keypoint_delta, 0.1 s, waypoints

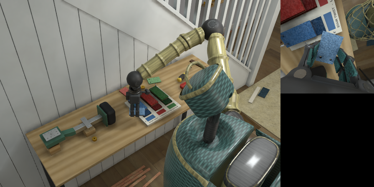R -24 1189 1153, 0 100 -1, -1 -1 -100, 55. Camera 1289, 0 68 74, 100 -1 0

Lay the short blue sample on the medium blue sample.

R522500573535500482468501521
